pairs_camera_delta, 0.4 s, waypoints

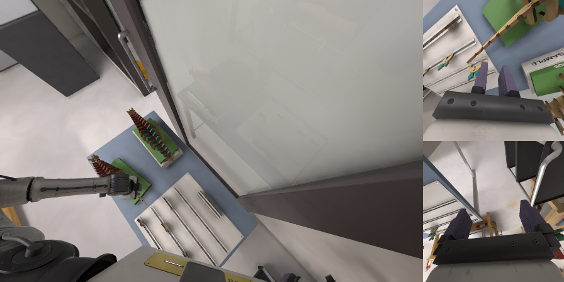R 317 572 565, -14 61 78, 60 68 -42, 94. L -369 241 739, -7 43 90, -8 -90 42, 24. Camera 981, 0 -37 -93

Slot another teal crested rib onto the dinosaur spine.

R: position x=+0 y=+0 z=+0 | L: position x=+66 y=+31 z=+12 rotation rx=-4.3 ry=+9.5 rz=+24.0
